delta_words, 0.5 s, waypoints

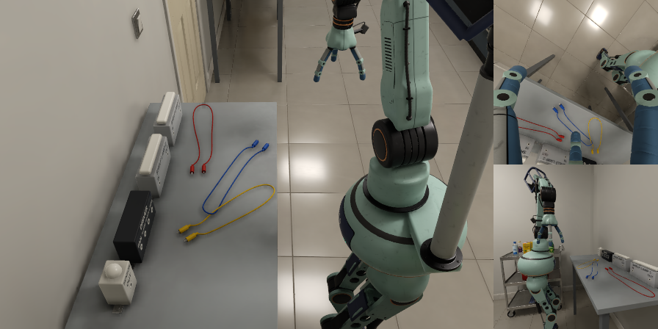R 260 710 1224, 0 100 0, 0 0 -100, 142, tips 0 -82 147, 71 41 147, -71 41 147. Base. Camera 982, -3 67 74, 100 4 0

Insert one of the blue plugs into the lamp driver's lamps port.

R right 2 B530491470
